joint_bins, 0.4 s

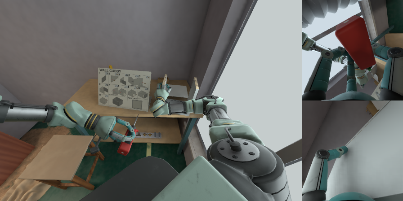R joints 53 58 -77 110 17 -126 42, 568 -484 981, 68 -73 7, 73 65 -21, 11, tips 0 -22 146, 2 8 146, -10 5 146. L joints 113 9 -134 104 5 46 55, 336 -114 978, -51 -67 -53, 24 48 -84, 26, tips 0 46 145, 10 -6 141, 2 -5 143. Torso joints 334. Base. Head -34 40. Camera 96 -50 1378, 63 -43 -65, -57 -82 0

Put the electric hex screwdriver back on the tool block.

128 128 128 128 128 128 128 79 128 114 128 150 138 129 113 137 129 128 128 128 128 128 128 128 64 128 128 128 128 128 128 128 128 128 128 128 128 128 128 128
